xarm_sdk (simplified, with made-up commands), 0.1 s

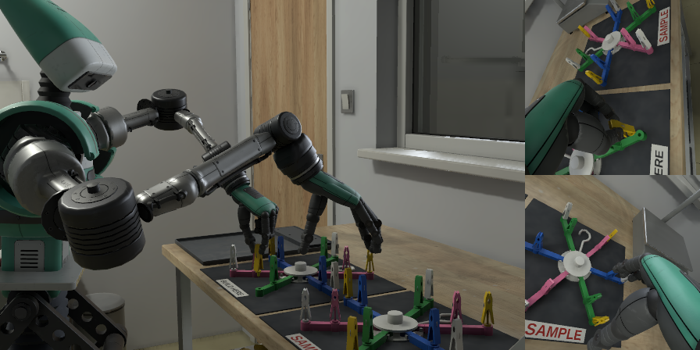R 524 -285 186, 0 0 -100, 100 0 0, 96, tips 15 -12 123, 21 106 124, 4 106 125, -13 107 122, -28 104 102. L 432 26 112, 2 0 -100, -75 67 -2, 0, tips 15 -37 124, 16 -57 125, 7 -45 63, -10 -42 56, -22 -41 51. Base. Camera 248 -1278 441, 15 98 -13, 99 -15 -2
right.set_servo_cartesian([524.4, -284.9, 186.2, -179.8, 0.0, 90.1])
right.set_gripper_position(850)
right.move_thumb(14.9, -12.0, 123.1)
right.move_index(21.1, 105.6, 124.2)
right.move_middle(3.9, 106.3, 125.3)
right.move_ring(-12.5, 106.7, 121.6)
right.move_little(-28.2, 104.4, 102.2)
left.set_servo_cartesian([431.6, 26.0, 111.5, -179.1, 1.0, -131.7])
left.set_gripper_position(0)
left.move_thumb(14.7, -36.6, 123.8)
left.move_index(15.9, -56.9, 125.4)
left.move_middle(6.8, -45.1, 63.4)
left.move_ring(-10.3, -41.8, 56.2)
left.move_little(-21.7, -41.3, 51.1)
base.move(0.0, 0.0, 0.0)

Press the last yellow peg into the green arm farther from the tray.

right.set_servo_cartesian([524.1, -285.0, 186.5, -179.9, 0.0, 90.1])
left.set_servo_cartesian([431.0, 26.4, 98.2, -178.6, 0.6, -131.8])
left.move_thumb(18.8, -65.5, 110.2)
left.move_index(21.8, -28.1, 110.5)
left.move_middle(6.8, -45.1, 63.2)
left.move_ring(-10.6, -42.0, 55.9)
left.move_little(-21.2, -41.3, 51.1)
